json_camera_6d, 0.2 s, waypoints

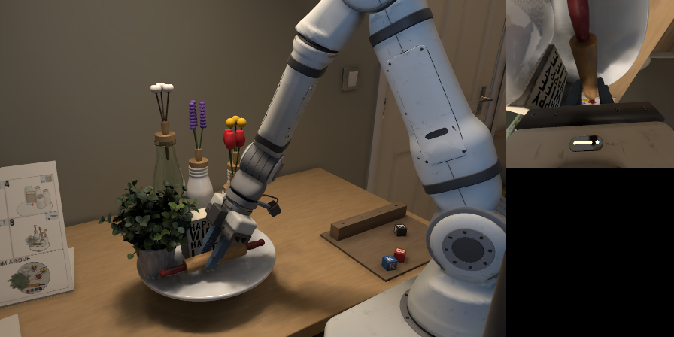R -91 180 812, -48 86 18, 50 44 -74, 28. Base. Camera 591, 0 -93 -37
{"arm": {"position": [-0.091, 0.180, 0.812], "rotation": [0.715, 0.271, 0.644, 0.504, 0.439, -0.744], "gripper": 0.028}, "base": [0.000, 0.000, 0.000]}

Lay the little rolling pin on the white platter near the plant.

{"arm": {"position": [-0.090, 0.188, 0.815], "rotation": [0.715, 0.271, 0.644, 0.504, 0.439, -0.744], "gripper": 0.020}, "base": [0.000, 0.000, 0.000]}
